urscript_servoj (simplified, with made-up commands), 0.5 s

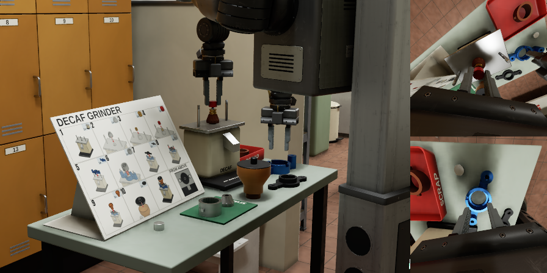R joints 89 34 -124 109 -57 -11 40, 452 -258 83, 0 1 -100, -85 -52 0, 38. L joints 102 -9 -110 76 -71 17 146, 523 -44 238, 0 0 -100, -49 -87 0, 24. Torso joints 793. Base. Camera -814 1095 510, 75 -62 -21, -64 -77 0
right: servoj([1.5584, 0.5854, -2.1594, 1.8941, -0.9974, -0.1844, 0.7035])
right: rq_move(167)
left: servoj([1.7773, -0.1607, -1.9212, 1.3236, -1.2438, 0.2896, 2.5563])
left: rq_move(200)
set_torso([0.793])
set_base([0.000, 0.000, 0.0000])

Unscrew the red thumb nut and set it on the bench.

right: servoj([1.6158, 0.5749, -2.1345, 1.9651, -1.0485, -0.1594, 0.7833])
left: servoj([1.8717, -0.0844, -1.9045, 1.4989, -1.2313, 0.3230, 2.6147])
left: rq_move(223)
set_torso([0.794])
